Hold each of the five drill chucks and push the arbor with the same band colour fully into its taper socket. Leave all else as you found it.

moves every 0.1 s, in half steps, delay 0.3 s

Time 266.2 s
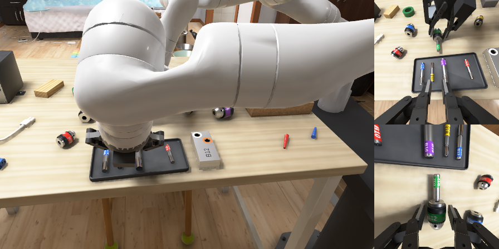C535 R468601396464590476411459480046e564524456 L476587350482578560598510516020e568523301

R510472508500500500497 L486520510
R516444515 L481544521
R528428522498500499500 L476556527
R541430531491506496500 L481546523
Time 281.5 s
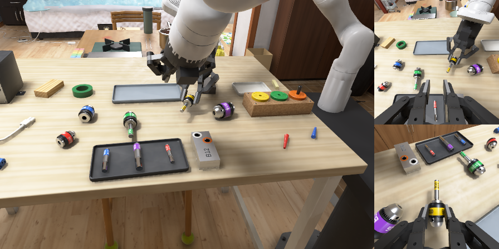C535 R507597419477578442405495531029e580492503 L497563381480572566597504526026e590489321

R500504500500500500510 L491512488501458469500e494512557
L491508490501460471500e496512549
L492506492500462473500
L492510492500464475500
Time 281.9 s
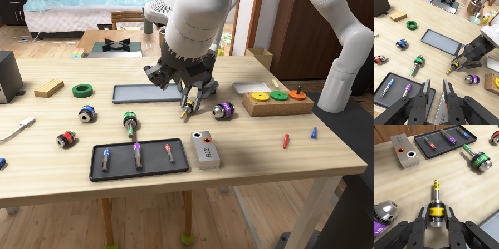C535 R507602419477578442405495530029e578494503 L494564379479577560581479555026e589489334

L491510490501462477500
L493508489501462477500
L492506492501462477500
L491510490501460477500
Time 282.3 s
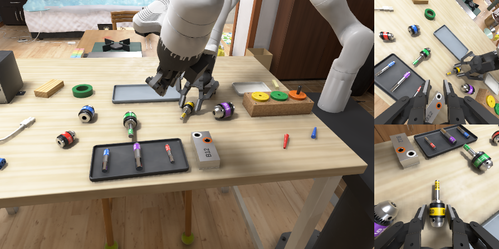C535 R507602419477578442405495530039e577494503 L493566376478581554555465576026e588492342

L494510493501460479500
L492508494501460479500
L492508492501460481500
L494510491501460481500
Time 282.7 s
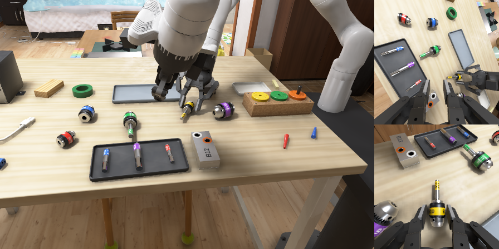C535 R507602419477578442405495530039e577494503 L491568374477585548522457587026e587494345

L494510491501460481500e492516518
L491510490501460481500e490516519
L492510492502460483500
L492508494502460483500
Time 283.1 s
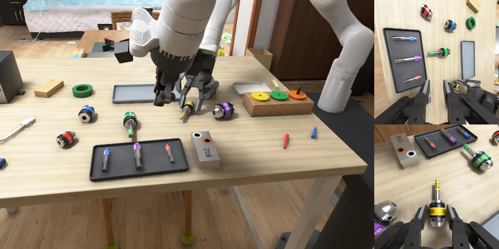C535 R507602419477578442405495530039e577494503 L489569373477588542487455588026e586495348

L492508494502458483500
L492512492501458485500
L490512494501458487500
L490510492501458487500
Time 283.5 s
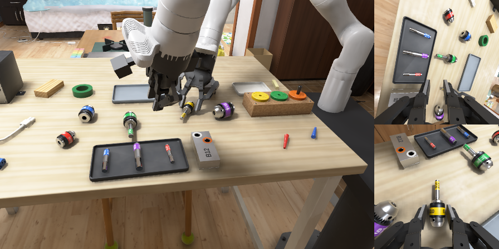C535 R507602419477578442405495530039e577494503 L488571371477590536454457578026e585498351

L491512490501458485500
L494512491503456487500
L492512494503456489500
L492514494501458489500
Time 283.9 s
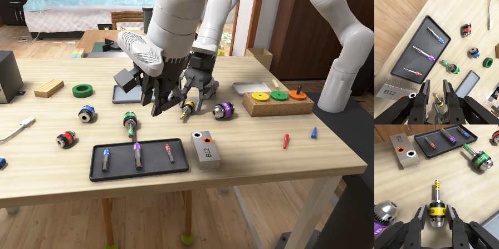C535 R507602419477578442405495530039e577494503 L486574369476593529427463557026e583501354

L492516494501458489500
L490516494501456489500e490524517
L490516492502456491500e490526517
L492522494502456491500
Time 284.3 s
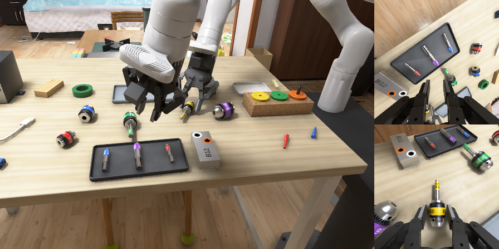C535 R507602419477578442405495530039e577494503 L484577367476594522409470528026e582504357

L490522494502458493500
L491526496502462493500
L493526498501472496500
L495516497
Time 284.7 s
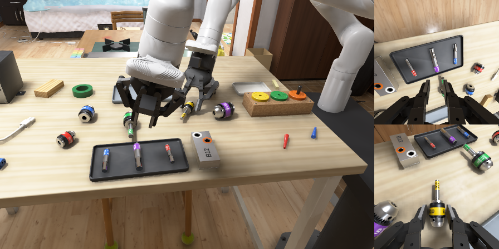C535 R507602419477578442405495530039e577494503 L482581366476596516403477495026e579509360

L498506499500498500500
hold
L500500502500500500500
hold
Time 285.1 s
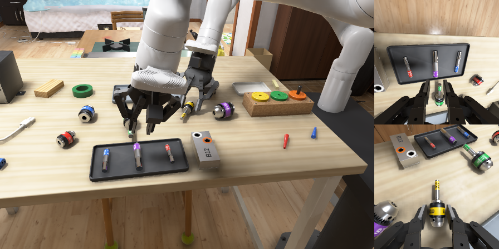C535 R507602419477578442405495530039e577494503 L480586365476596513405479479026e578513362

hold
hold
R500498502 L500502498
R502490508 L498510500500498500500
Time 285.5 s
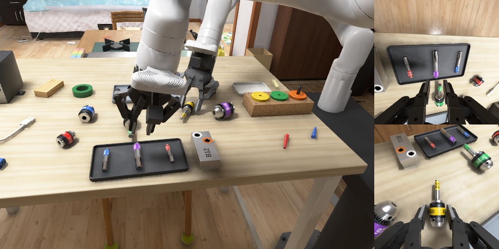C535 R507602419477578442405495530039e577494503 L480586365476596513405479478026e578513362

R506478515500500500516 L497524503500496500500
R511454526 L494548508500496500500
R520434532499502496500 L489562507500496500500
R535422526501516487500e571434472 L491556504
R554428511504530474500e586422425 L493534504
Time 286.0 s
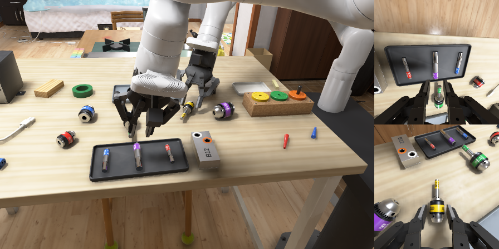C535 R507600421477578442405495531039e579493504 L480588365476596512405479477026e577514363

R556444494503536472500e581436412 L496516501
R549472492505538472500e566456416 L499510502
R550486486505538472500e554470421 L498504500500500500474
R547492480506540474500e550478426
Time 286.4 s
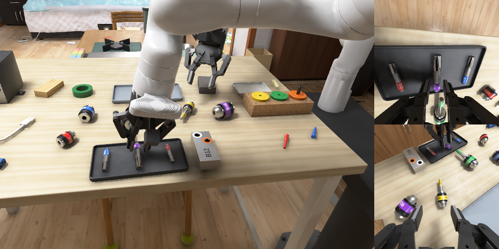C535 R517582426478582446411506545055e598476494 L478600367476596512405479475026e575519364

R543506481506540476500e540486430
R541518482505536478500e531494435
R530524480504530483500
R520530483505522488500
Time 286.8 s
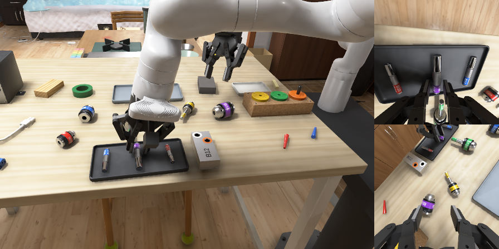C535 R526579423480587454428520567055e607472482 L478601367476596512405480475024e575520364

R512528491504512493500
R503512495
hold
hold
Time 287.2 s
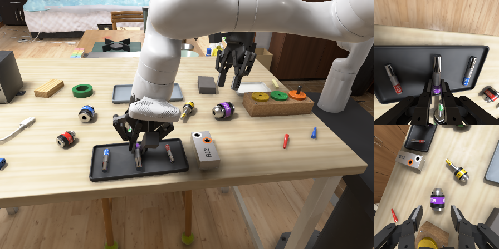C535 R534585419483591461450526583055e611472470 L478601367476596512405480475015e575520364

R500500500
hold
hold
R498512499 L506488500
R495526495500498500500 L515474502500502500500
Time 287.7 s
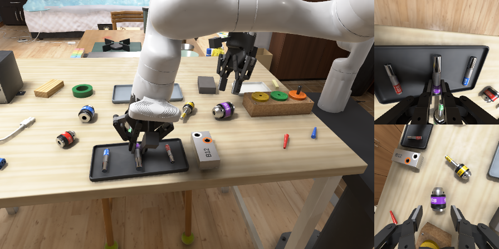C535 R534586418483591462451526583055e610472470 L478601367476596512405479475015e575520364

R495546487 L534454512502512501500
R491556482 L557448521505524503500
R496550484 L565454523507532504500
R498532490 L567466522509536504500e550420475
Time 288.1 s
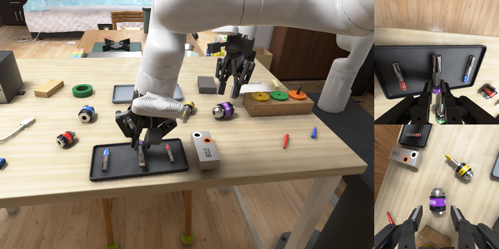C535 R533590418483591462450526583055e608473469 L480597367476596513405479477015e577517365

R496520493 L570474524512540505500e546420452
R499512496 L570474526512542507500e547424441
R500504498 L569476528513542509500e543432434
R500500498500500500460 L569478528513542511500e540442430
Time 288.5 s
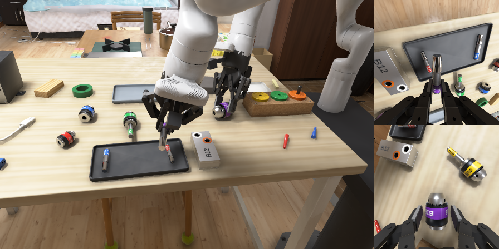C535 R532600414484591462450526583055e602477467 L495588372477594525403476501015e588501364

R500502500500500500460 L568480526514542513500e536450427
R500502500500500500460 L568482526514542515500e531458424
R500500500 L566484525514540515500e527466425
L562486524515538517500e523474428
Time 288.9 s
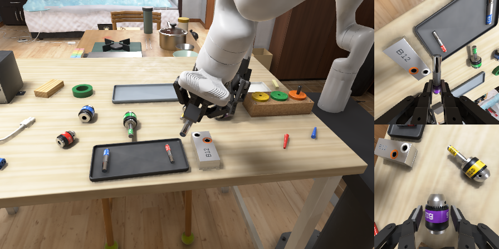C535 R532601414484591462450526583055e601478466 L510583379480589541410467529015e598485350

R500500500500500502460 L560486524515538517500e519482429
R500500500500500502490 L559488522515536519500e516486432
R500500500500500500490 L557488521515534521500e514490433
R500500500500500500490 L557492521515532521500e510496432
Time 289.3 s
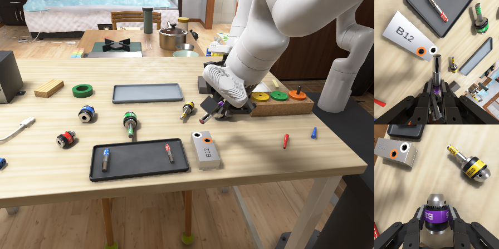C535 R532601414484591462450526583042e601478466 L525580385484582555429452551015e605477334

L555490521517532520500e505502431
L553490522518532522500e501508428
L552492520516530523500e498514424
L544494518515524519500e495516437
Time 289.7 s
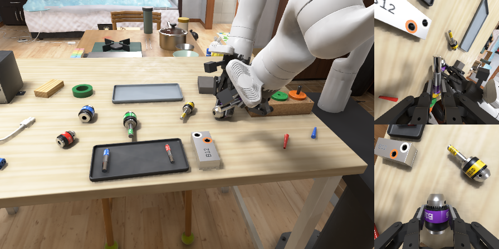C535 R532601414483591462450526583042e601478466 L538578390488573568453436561015e609474319

L526494512512518514500e492514461
L512496505508510508500
hold
L498502500
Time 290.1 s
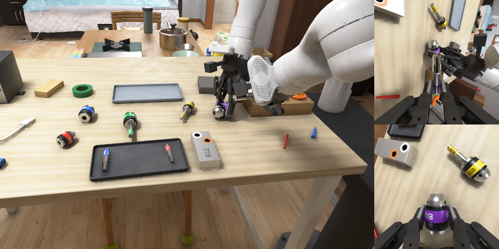C535 R532601414483591462450526583042e601478466 L549576394492563577478424560015e610476305

hold
L500500500
hold
hold
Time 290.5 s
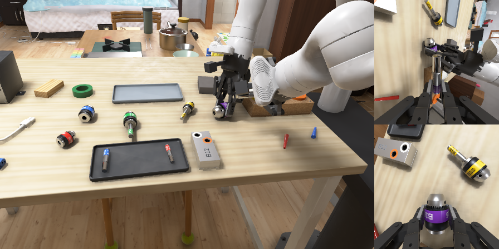C535 R532601414483591462450525583042e601478466 L549576395493561579481421559015e609478302

R500490502
R500478502
R494454493492502500500
R489430482484506496500
R483428465475510492500
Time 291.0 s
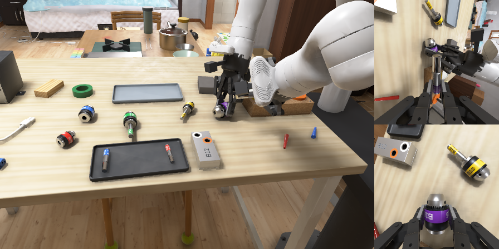C535 R532600414483591462450526583042e602477466 L549576395493561579481422559015e608478302

R478438446464514486500
R476456438456518482500
R476462436454518481500
R482468436456514480500
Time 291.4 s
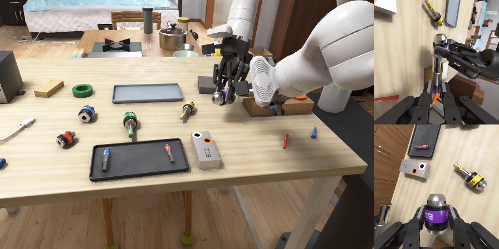C535 R529586407486584447459544580042e602476472 L549576395493561579481422559015e609478302

R489474441458512480500e454528522
R500482459469510485500e469520516
R509492479484506492500
R513494493
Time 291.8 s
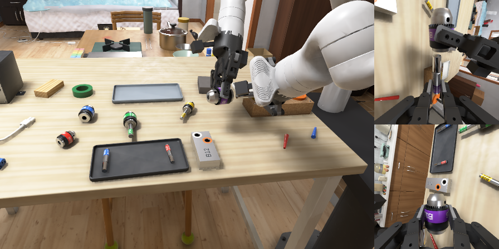C535 R525579393490564424477573565042e592481478 L549576395493561579481422559015e609478302

R508498498498500499500
R504496499
hold
hold
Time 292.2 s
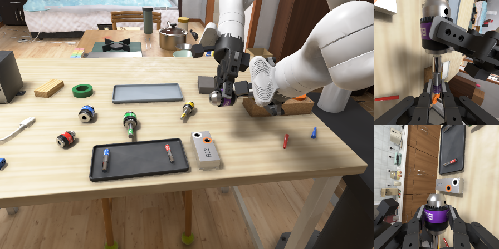C535 R527578390490559420481578560042e591482479 L549576395493561579481422559015e609478302

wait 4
L498500499500502500500
L498500499500504498500
L498500499
R500498500498500500500 L498500499
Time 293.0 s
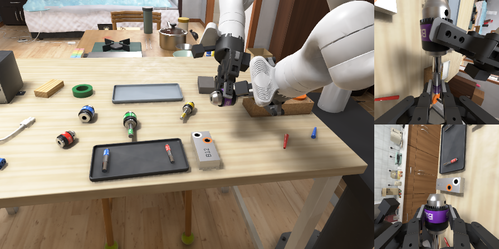C535 R527578390490559420481578560042e591482480 L549576395493561579481422559015e608478302

L496500499
L493500498
L493500498
L493500498
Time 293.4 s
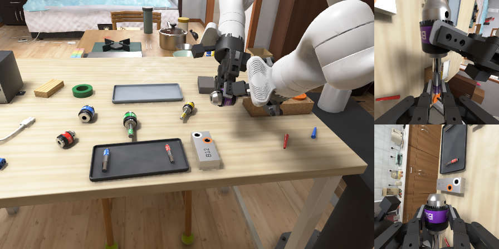C535 R527578390490558419481578559042e591482480 L548576394495561579481422560015e607478302

hold
hold
hold
hold
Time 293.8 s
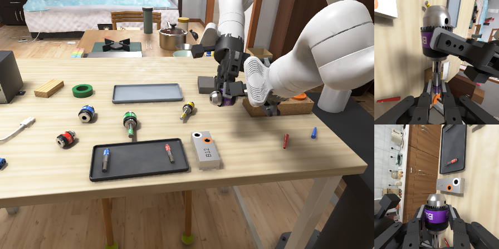C535 R527578390490558419481578559042e590482480 L547576394495561579481422560015e606479302

hold
L493500498
L484500496
L482500494
L486498495
R506498499 L486498493500498502500
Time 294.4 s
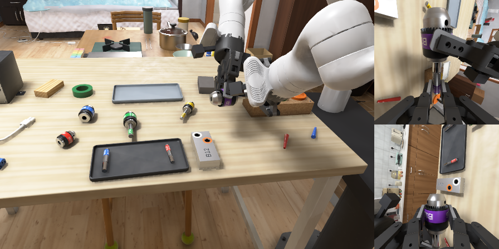C535 R527578390490558419481578559042e590482480 L547576394495561579481422560015e606479302

R512500497500498498500 L484498492500496502500
R517502496 L481498488499494502500
R519504493500496498500 L476498485499494504500
hold
